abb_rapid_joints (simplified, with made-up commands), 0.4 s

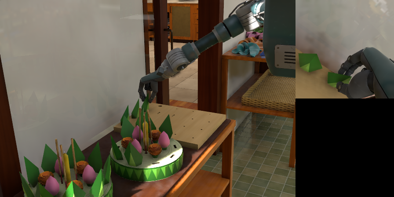R joints 72 53 -104 78 -147 26 -111, 658 -303 86, 16 0 -99, 99 -1 16, 12, tips 15 34 125, 24 61 125, 6 59 125, -10 40 66, -22 39 60. Torso joints 820. Base. Camera -67 937 601, 47 -81 -34, -87 -49 -4
MoveAbsJ [71.7,52.8,-104.1,77.7,-147.2,26.2,-111.2], v10, fine, tool0;
g_MoveTo 11.6;
Set_thumb [15.4,33.5,124.5];
Set_index [23.6,60.8,125.1];
Set_middle [6.4,59.4,125.3];
Set_ring [-9.9,40.3,66.2];
Set_little [-21.7,39.0,59.8];
Set_torso [820.2];
Set_base [0.0,0.0,0.0];

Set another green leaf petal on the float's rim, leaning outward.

g_MoveTo 0.0;
Set_thumb [15.4,36.7,124.0];
Set_index [23.7,56.6,125.5];
Set_middle [6.5,55.6,124.9];
Set_ring [-10.0,40.0,66.7];
Set_little [-21.4,39.0,60.3];
